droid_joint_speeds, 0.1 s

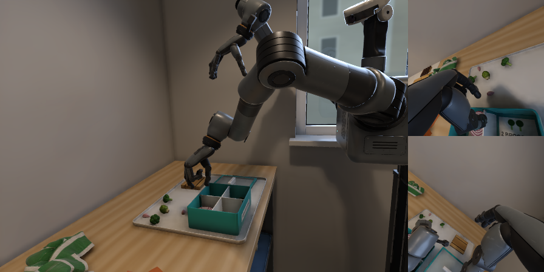R joints 115 42 -58 79 -99 102 -120, 503 51 477, 0 0 -100, 100 0 0, 96, tips 17 -13 122, 29 106 123, 6 107 125, -18 107 121. L joints 105 63 -117 117 65 -68 112, 583 193 110, -11 2 -99, -84 -53 8, 19, tips 17 -21 123, 26 -71 125, 6 -44 74, -13 -41 66. Torso joints 671. Base. Camera 271 928 427, 35 -92 -19, -94 -35 -6

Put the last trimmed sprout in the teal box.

[0.01, 0.00, 0.00, 0.00, 0.00, 0.01, 0.01, 0.00, 0.000, 0.000, 0.000, 0.000, 0.000, 0.000, 0.000, 0.000, 0.000, 0.000, 0.000, 0.000, -0.21, 0.10, 0.01, -0.42, -0.30, 0.74, -0.78, 0.80, 0.000, 0.000, 0.000, 0.000, 0.000, 0.000, 0.000, 0.000, 0.000, 0.002, 0.001, 0.010, 0.000, 0.000, 0.000, 0.00]
